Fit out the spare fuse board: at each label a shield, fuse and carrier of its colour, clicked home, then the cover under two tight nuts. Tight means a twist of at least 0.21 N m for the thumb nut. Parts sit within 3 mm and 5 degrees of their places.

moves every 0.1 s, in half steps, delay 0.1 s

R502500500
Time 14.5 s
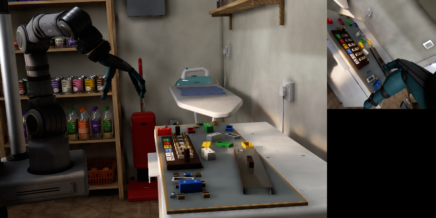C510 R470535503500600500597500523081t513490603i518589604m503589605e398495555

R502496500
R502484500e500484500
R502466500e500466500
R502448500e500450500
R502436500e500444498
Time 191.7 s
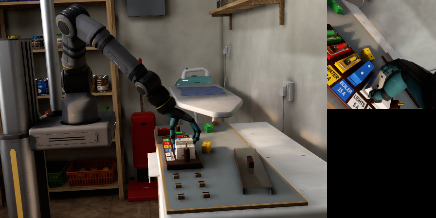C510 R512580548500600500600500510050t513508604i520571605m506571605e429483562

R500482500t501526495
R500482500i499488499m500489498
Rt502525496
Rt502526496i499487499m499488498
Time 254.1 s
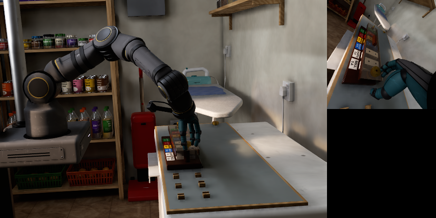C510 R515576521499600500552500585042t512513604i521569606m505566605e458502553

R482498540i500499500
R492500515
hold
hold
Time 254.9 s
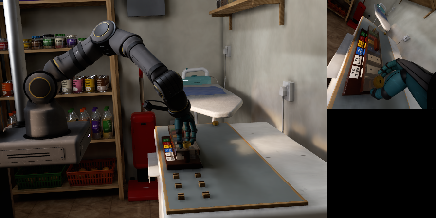C510 R510576528499600500552500585040t512513604i520565605m505565605e456497559

R510498461
R561500443
R580502443m499499500
R545502485m498493499
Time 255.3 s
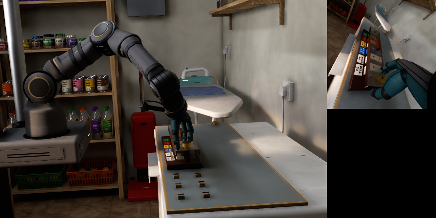C510 R511576524499600501551500586045t512513604i522570606m506571606e456498557

R497502534e493488529
R443500558i499496500e473452557
R418498546e466448549
R451500501i500499500e486478512
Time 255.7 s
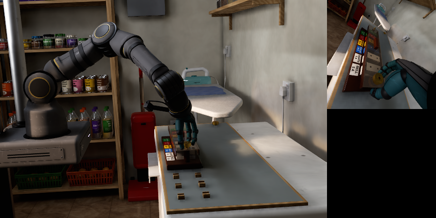C510 R511576527500600500552500585040t512513604i520565605m505565605e456499558

R509500465
R561500443i500501500
R580500443m500498500
R545502485m499493499
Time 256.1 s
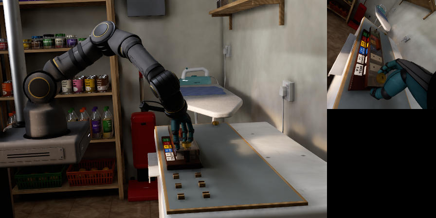C510 R511576524499600501552500586045t512513604i522570606m506570606e456498557

R497502534i498492499
R443498558i499496500e471452554
R418498546i500499500e466446549
R451498501e488480514
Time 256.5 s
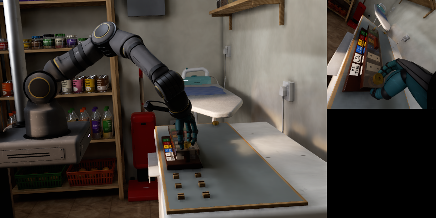C510 R511576527500600500552500585040t512513604i520565605m505565605e456498557

R509500465
R561500443
R580502443
R545502485
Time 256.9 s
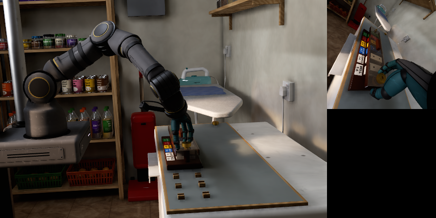C510 R511576524499600501552500586045t512513604i521570606m506571606e456498557

R495502534i498492500
R443498558e471452554
R418498546i500499500e466446549
R453498501e486480514
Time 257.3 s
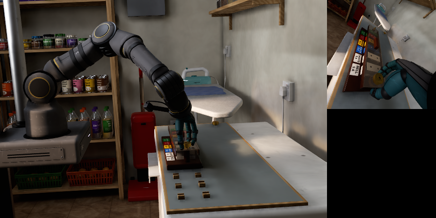C510 R511576527500600500552500585040t512513604i520565606m505565605e456498557

R510498463e512518476
R561500443e532552448
R578502443e533560442
R545502483e517528480
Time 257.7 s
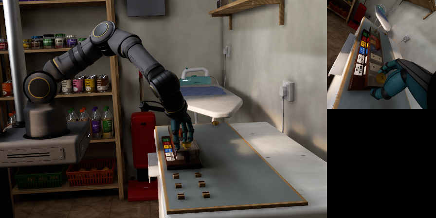C510 R511576524499600501552500586045t512513604i522570606m506570606e456498557

R501502531i498492500
R480498552
R482498540
Ri500500499
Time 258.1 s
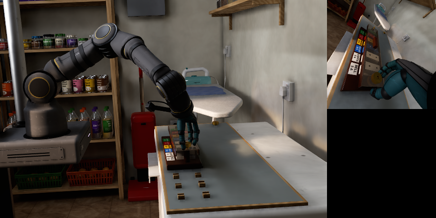C510 R513576527500600500552500585040t512513604i520565606m505565605e457499557

Ri500501500
hold
hold
Rt500505500i500495500m500495500
R500500498
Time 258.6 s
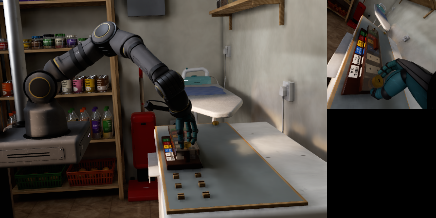C510 R513576528500600500552500585040t512513604i520566606m505565605e456498558

Ri500495500m500495500
R500500498500500498500t500504500i500495500m500495500
Rt500503500i500495500m500495500
Rt500503500i500494500m500495500
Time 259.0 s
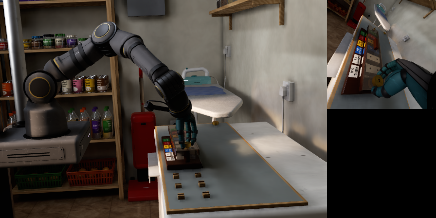C510 R513577528500600500552500585028t513518604i520559606m505559605e456498558

Rt500503500i500494500m500495500
Rt500504500i500499500m500500499
Ri500496499m500498499
Rt501515496i499491497m500493497
Rt502524491i498485495m499487495
Rt503527489i497484494m499486494
Rt503524491i497484495m499487495
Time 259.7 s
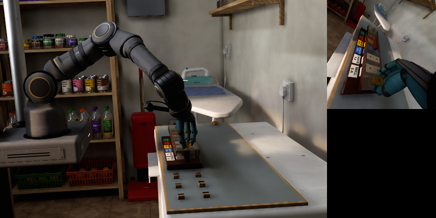C510 R513577528500600500552500585020t512522604i521556605m505555605e456498558

Rt503518494i498487496m500491497
R498498500500504500500
R498498500500512500500
R498498500500520500500
R496498501500526500500t504522493i498485496m500489496
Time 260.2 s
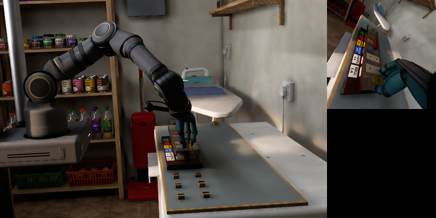C510 R513577528500600500554499584020t512522604i521555606m505554605e456498559

R496498501500528500500t505525491i497484495m500488495
R496498501500530502500t506527489i497483494m500486494
R496500499500530502500
R496498499500530502500
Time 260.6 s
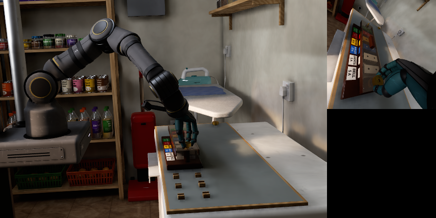C510 R513577528501600500565499576019t510522604i521555606m505554605e454495561

R496498499500528500500e491490521
R496498501500528500500
R496500501500528500500
R496498501500530500500t508527489
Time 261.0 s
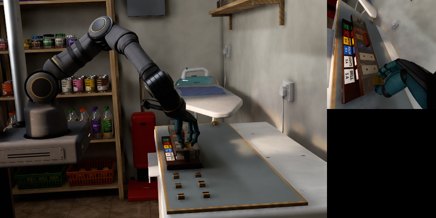C510 R513577528500600500577500564019t510523604i521555606m506554605e453493563

R496498501500530500500
R496498501500530500500
R496500501500528502500
R496498501500528502500
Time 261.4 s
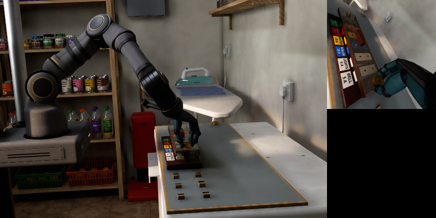C510 R513577527501600500586499551019t511523604i521555606m506554605e451491566

R496498501500524500500
R496498501500516500500
Rt508527489i496482493
hold
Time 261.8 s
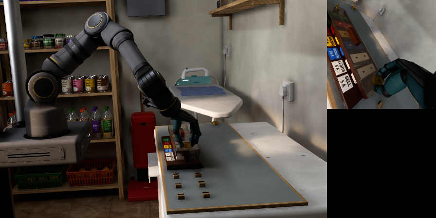C510 R513577527500600500592500539019t511523604i521555606m506554605e449490568

hold
R497498504500508500500
R497500504500516500500
R495498503500524500500
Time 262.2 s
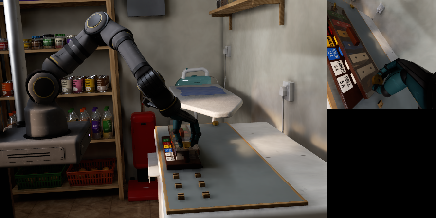C510 R513577527500600500593500537019t513523604i520555606m506553605e449490568

R495498505500528500500
R495498505500528502500e488494523
R497500506500528500500
R497500506502528500500
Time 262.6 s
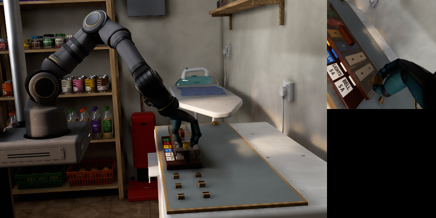C510 R513577527500600500597500524019t514522604i520555606m506553605e447488571

R497498504502528500500
R497498504502528500500
R499498506500526500500
R499498506500518500500
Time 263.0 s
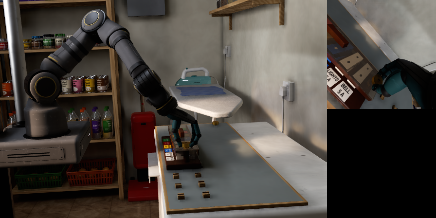C510 R512576527500600500600500509019t514522604i520555606m506553605e445487573

Rm499488495
hold
hold
R499500506500510500500
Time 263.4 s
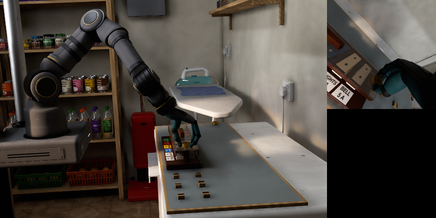C510 R512576527500600500600500501019t514522604i519555606m505553605e444487575

R499500506500518500500
R499498506500524500500t504527489m500489495
R499498506500526500500
R499498508500526500500e490502523
